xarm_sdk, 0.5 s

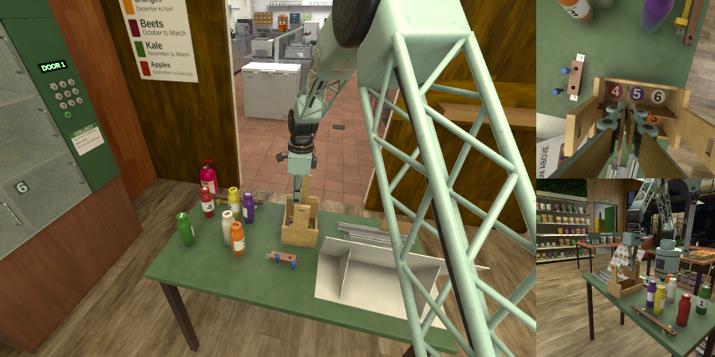R 814 299 181, 0 -1 -100, 100 8 0, 2. Base. Camera 66 231 814, 79 20 -57, 24 -97 0
arm.set_servo_cartesian([814.2, 299.2, 181.2, -179.8, 0.3, 94.6])
arm.set_gripper_position(8)
base.move(0.0, 0.0, 0.0)

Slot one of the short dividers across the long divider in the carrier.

arm.set_servo_cartesian([814.5, 299.2, 143.4, -179.9, 0.2, 94.6])
arm.set_gripper_position(0)
